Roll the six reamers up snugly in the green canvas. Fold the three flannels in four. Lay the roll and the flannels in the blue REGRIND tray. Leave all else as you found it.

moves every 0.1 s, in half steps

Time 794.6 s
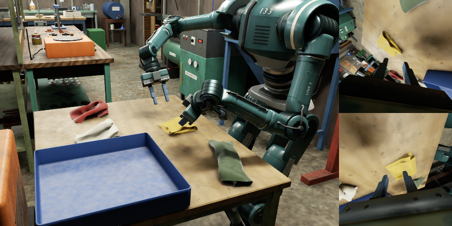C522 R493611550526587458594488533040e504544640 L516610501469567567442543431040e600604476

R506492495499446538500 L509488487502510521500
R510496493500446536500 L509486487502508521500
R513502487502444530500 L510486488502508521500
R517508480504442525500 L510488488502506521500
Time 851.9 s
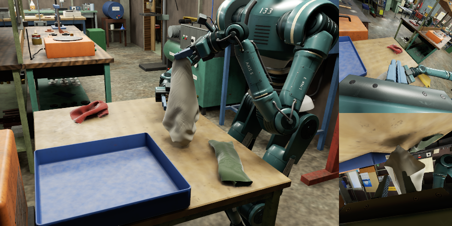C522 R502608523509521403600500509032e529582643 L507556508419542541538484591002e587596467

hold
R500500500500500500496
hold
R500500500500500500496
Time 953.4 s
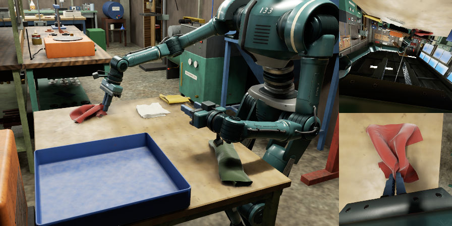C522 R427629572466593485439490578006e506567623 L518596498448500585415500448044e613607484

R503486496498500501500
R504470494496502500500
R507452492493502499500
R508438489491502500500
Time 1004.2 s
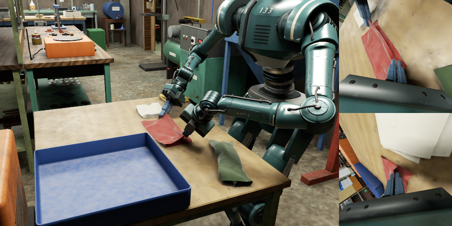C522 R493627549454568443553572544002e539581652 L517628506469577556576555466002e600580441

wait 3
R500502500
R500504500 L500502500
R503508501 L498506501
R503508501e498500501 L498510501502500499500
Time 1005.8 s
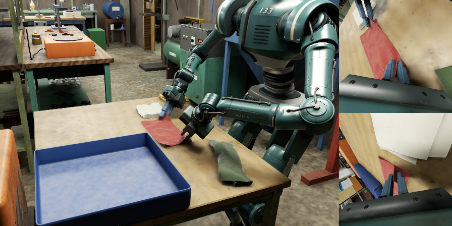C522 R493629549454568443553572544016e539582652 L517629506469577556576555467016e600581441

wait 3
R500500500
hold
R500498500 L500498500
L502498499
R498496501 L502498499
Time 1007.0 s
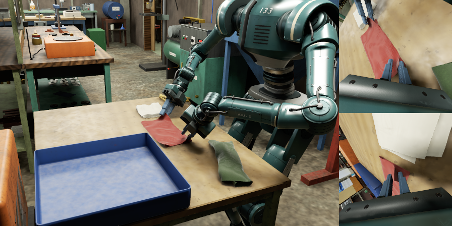C522 R494627551454568443554572543017e539581653 L518628504469577556576556467017e601580440

R518492522 L513486473
R519490524 L513482473
R517486521 L512478474
R513480518 L509472478
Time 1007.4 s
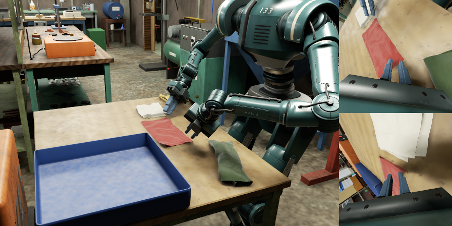C522 R498624555454568443553572544017e541577658 L521624498469577556576555467017e605577436

R512474514 L505470479
R511472513 L504468482
R510474511 L505470484
R507480510 L503478487
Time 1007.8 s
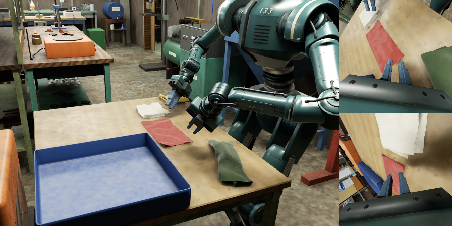C522 R500619558454568443553572544017e541572662 L522617495469577556576555467017e607573434

R503488505 L501486493
R501494502 L501494497
hold
L500500500
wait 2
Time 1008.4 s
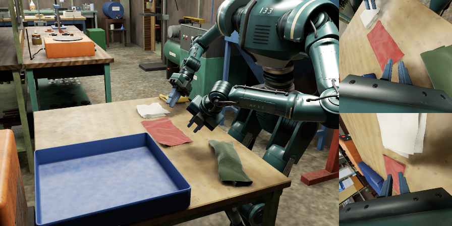C522 R501618559454568443553572544017e541571662 L522616494469577556576555467017e607572433

R499500498502498499533 L498500501498498501533
R498500496504498498500 L498500501497496499500
R495502494508494498500 L494502505496492493500
R493502490514488497500 L490504507496486487500
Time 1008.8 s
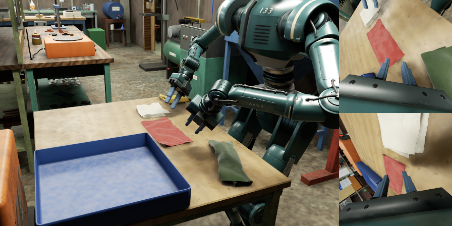C522 R500618558456570444553571547041e540571661 L522616495469578554578553468037e606573433

R491502487520484495500 L485504510492478484500
R490504485521482494500e455502469 L483506511490474480500
R489504483524480495500 L482506513489474479500
R488502481526480494500 L482506513488474477500
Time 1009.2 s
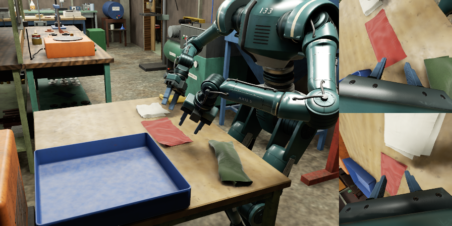C522 R498619555465580451548560564050e531572655 L518617497472585544590540480050e598574436

R488502481525480492500 L484506513488474477500
R487504484523480493500 L483506511489472479500
R487504484524480495500 L482508513489472479500
R489504483526480494500 L482508513489474479500
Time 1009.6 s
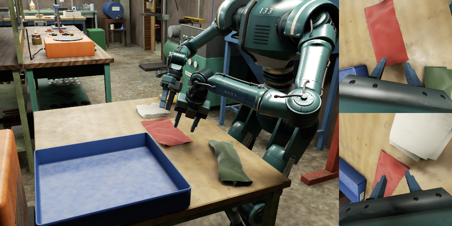C522 R495619551475589463540545580050e523574645 L515619499479593532597523496050e588575441

R489508483525480492500 L482510513488474481500
R489510483524480490500 L482514513487472482500
R489514483524480490500 L483516515485472483500
R487516484523480488500 L481518516484472486500
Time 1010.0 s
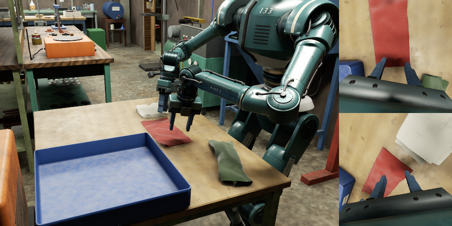C522 R493622547486596477530526592050e515576633 L511622502487597519598510515050e577576449

R487518484523482488500 L481520516484472486500
R487516484523482488500 L482518513484472486500
R490516485521482489500 L484518513485474488500
R491516487518484491500 L484520513486476489500
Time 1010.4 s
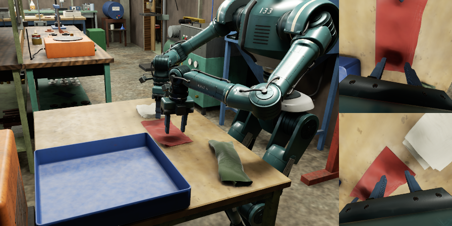C522 R491625544496600492518508598050e510575620 L507626505495600506594503534050e569577458

R493518490514488493500 L487520511489482492500
R496518496509492496500 L492518506493490495500
R499518498 L496518502496494497500
R499516498 L500516500
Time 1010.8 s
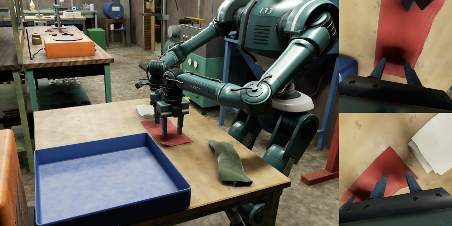C522 R490629543501600500512500599050e509576615 L505630507500600500590500543050e565577463

R500516500 L500516500
R500512500 L500512500
R500508500 L501508502
R500504500
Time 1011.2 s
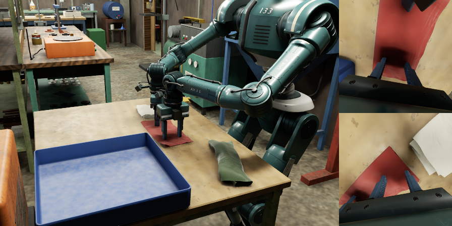C522 R489632543500600499512501599050e510577615 L505632507500600500590501543050e565578464

L500502500
hold
hold
hold
Le493486490
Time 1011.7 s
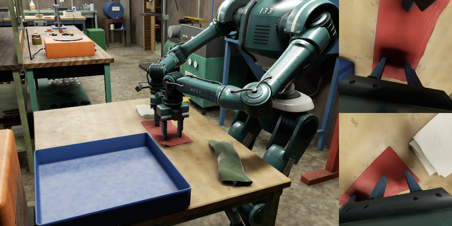C522 R489632543500600499512501599050e510577615 L505633507500600500590500543050e565578464

Le484466481
Le479454477
L500498500500502500500e478450479
L500500500e478448482
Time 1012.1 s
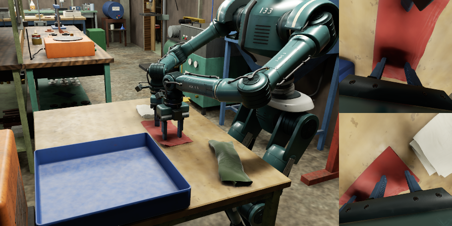C522 R489632543500600499512501599050e510577615 L505633507500600499590501543050e562570459

Le478448487
Le477446489
Le481456494
hold
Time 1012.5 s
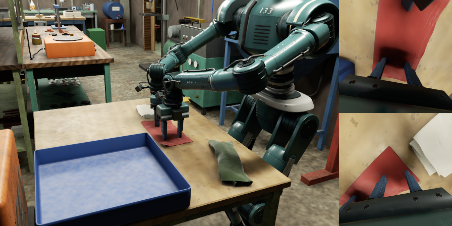C522 R489632543500600499512501599050e510577615 L505633506500600499590501543050e557559457

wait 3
R500502500
L500502500
R500504500 L500504500
R500504500
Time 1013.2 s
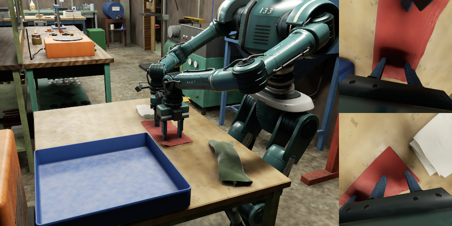C522 R489632543500600499512501599050e510577615 L505633507500600500590500543050e557559457

R500504500 L500502500
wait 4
R500504500500500500500 L500504500
hold
L500502500
R500504500500496500500 L504502503500496500500
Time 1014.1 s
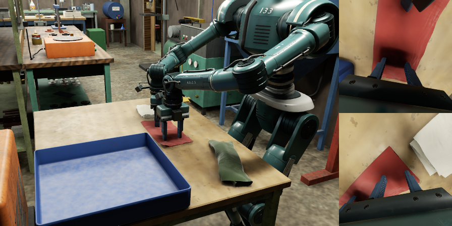C522 R489632543500600500512500599050e510577614 L505633507500600500590500543050e557559457

R499502498500490500500 L509504504500490500500
R499502498500484500500 L517504507500484500500
R498504496500478500500 L525504510500478500500
R498504496500474500500 L529504512500474500500
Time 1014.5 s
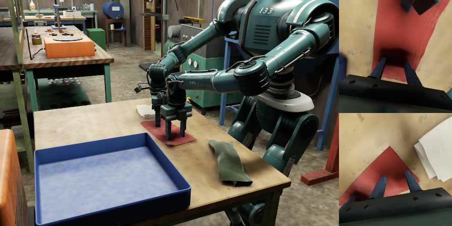C522 R489632542500600500501500600050e509576614 L508633508500600500585500552050e558560456

R498504496500472500500 L530504514500474500500
R500502496500472500500 L530504516500472500500
R499502494500472500500 L530504516500472500500
R501504493500472500500 L531504518500472500500
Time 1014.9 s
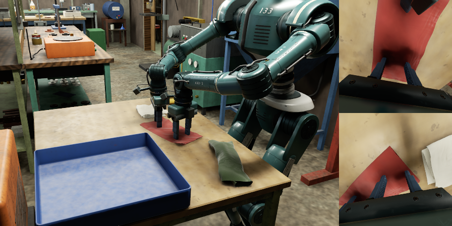C522 R489632541500600501479499598050e508575613 L515633512500600500572500570050e560562455

R503504492499472498500 L532504520500472500500
R504502491499472498500 L532504520500472500500
R505504493500470500500 L530504521500472500500
R507504492500470500500 L531504522500472500500
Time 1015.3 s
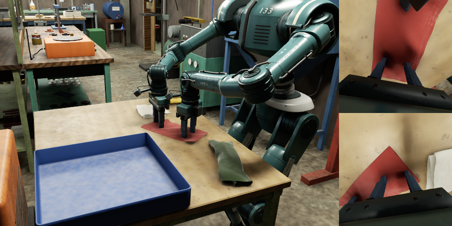C522 R490632540499600501459499591050e508574612 L521633516500600500556500583050e561565455

R509504491499472498500 L530504525500472500500
R511504490499472498500 L530504525500472500500
R511504490500472500500 L529502526500472500500
R513502489500472500500 L529502526500472500500
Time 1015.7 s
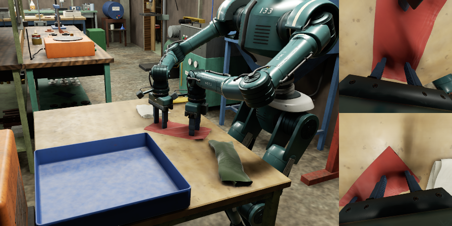C522 R492632538500600501444499583050e507574610 L527633521500600500540500591050e563568457

R513502489499470498500 L527504527500472500500
R513504491499470498500 L527504527500472500500
R513504491500472500500 L527502527500472500500
R515504490500472500500 L525502528500472500500
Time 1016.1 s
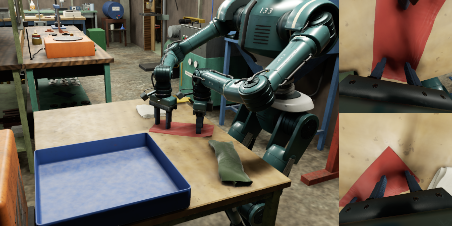C522 R494632536499600501426499568050e507573609 L533633527500600500518500598050e563572459

R516504487499472498500 L523502529500470500500
R517504489499472498500 L521502528500470500500
R519504488499472498500 L519504529500472500500
R519504488501470497500 L519504529500472500500
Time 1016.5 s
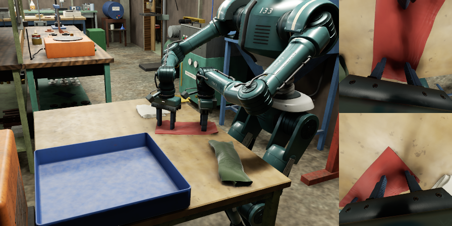C522 R498632533500600500414500551050e506573608 L537633533500600500498500600050e564576463

R519504488502470499500 L519502529500472500500
R520502490500472500500 L519502529502472499500
R521502489499472498500 L517504529502472499500
R523504488499472498500 L514502529500472500500
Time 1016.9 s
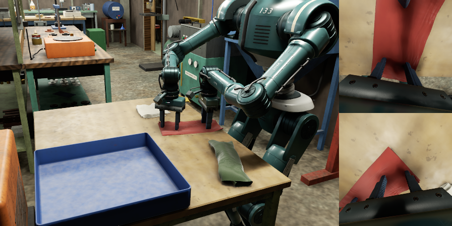C522 R502632531500600501405499533050e506573605 L541633539500600500477500597050e565580468

R523504488499472498500 L514502529500472500500
R522502491499474498500 L513502525500474500500
R519504493499478498500 L511502521502478499500
R515504495500484500500 L508502516500486500500
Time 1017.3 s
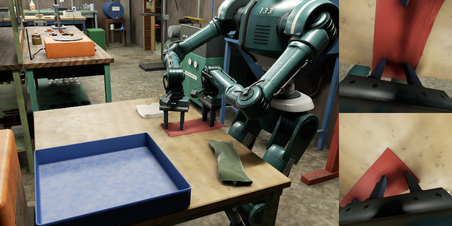C522 R506632530500600500401499516050e506573604 L543633543500600500460500592050e566584473

R509504496500490500500 L505502511500492500500
R505502497499494498500
hold
L500504500
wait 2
R500504500
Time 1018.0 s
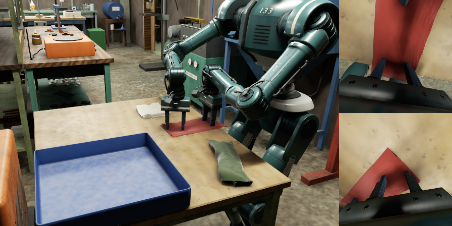C522 R507632529500600500401500513050e506573603 L543634544500600500458500591050e566585474

R500502500502500499495 L500502500500500500493
R500498500 L500498500
R502486504499502498500 L500490500502500499493
R504472509496506497500 L501476497503500501497
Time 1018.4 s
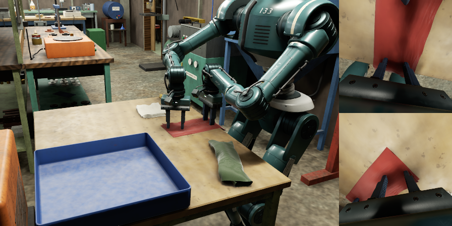C522 R507631530500600501401500513045e506572604 L544633545500600500458500591043e566585474

R509464522496514497500 L504470496506500504490
R513466538494522496500 L509472491511502504500
R519472551492528493500 L513480489513502504510
R522476558491532491500 L514486488514502506500
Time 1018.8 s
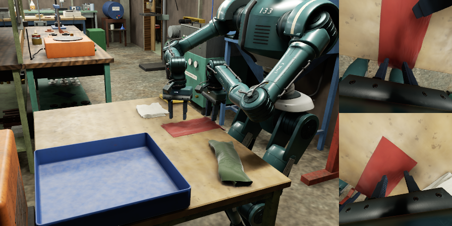C522 R510624539504600495405505530045e506571614 L546627543496600508459491591041e568584469

R523480560489534492500 L514488488517502507500
R523482560489536492500 L513488487517502507500
R524484557490534489500 L515490486516502505500
R527486554487532488500 L516492487518502504500
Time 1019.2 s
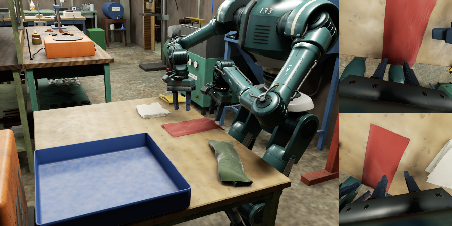C522 R514620550507599486414513550045e511570632 L549624540492598519461479590042e575584460

R531492549486530485500 L516494487519502506500
R535496543482528482500 L514498488521502505500
R537498538481526480500 L517500489522502504500
R539500537481526480500 L517500489522502504500
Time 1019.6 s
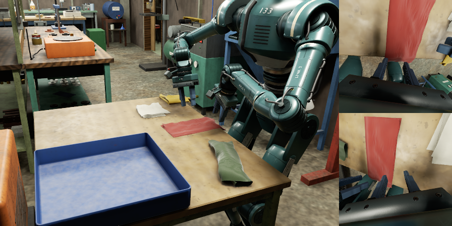C522 R521619559514595472429530564045e519565649 L552623538489593534463464586042e585584451

R540500536479524481500 L517500489521502505500
R540500536479524481500 L516500487521502505500e551486459
R537502533479524481500 L516500487522500504500e550482461
R537504529478526479500 L514502488520500504500e550484466
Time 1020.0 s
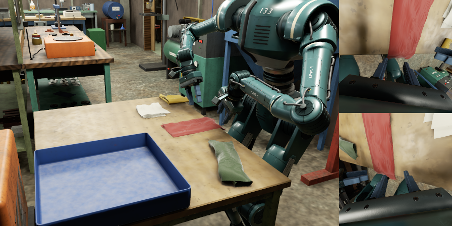C522 R530619567521587455447548570045e529555664 L556623536485586549466450579042e596582442

R536506522478524482500 L513502491518500504500
R535510516476524483500 L512504492517498503500
R532514511476524483500 L511506490514498502500
R530518507476524483500 L509508491513498503500
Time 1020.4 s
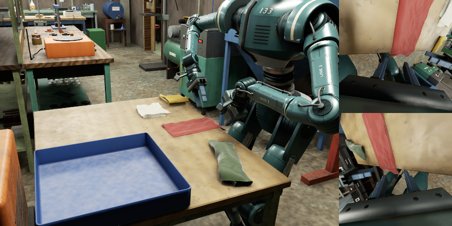C522 R538621571522573435469568567045e536545671 L558624533482579559467439571042e606579438

R529516504476522488500 L509506491513496503500
R524514504479518488500 L508506494510496502500
R521512503481516489500 L506504495508498503500
R517514498482514491500 L504506496507498501500
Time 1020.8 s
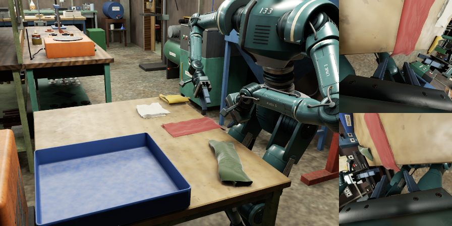C522 R543624572518561423484579559045e538544672 L560625532480574565466433566042e612577435

R516518492480512492500 L503504496505498502500
R514520488479510493500 L504504498504498500500
R512522483477506494500 L503504501
R507522479478504496500 L501506502
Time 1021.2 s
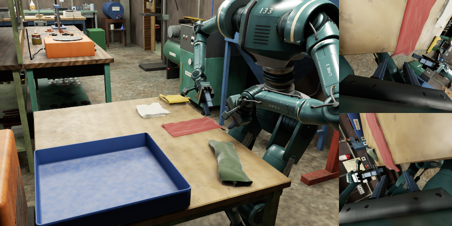C522 R546629569516547413492588546045e544553673 L560626532479572566465431564042e614576435

R504518482483502497500e540552495 L499504503
R504510489490500498500
R502504495
hold
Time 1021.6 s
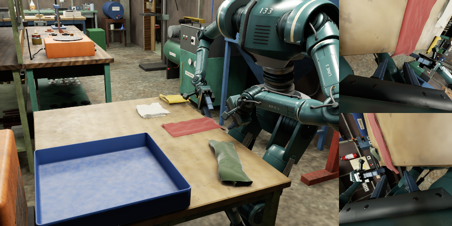C522 R546631567516541410493591541045e550560672 L560626532479572566465431564042e614577435

hold
hold
L501502502501500502506
R502502499 L499504503
R501506497498500501500e515512499 L498510505
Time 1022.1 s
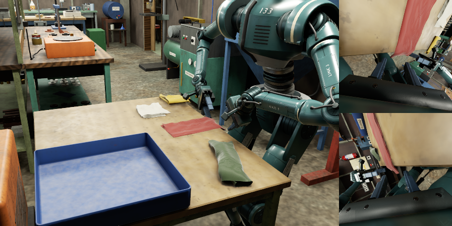C522 R546631567516541410493591541045e550560672 L560627532478572566466431563048e614577435

R500508496e520516499 L497516508
R502508495e514514497 L496520511
R501508493e509514496 L497520513
R502508490 L496520513
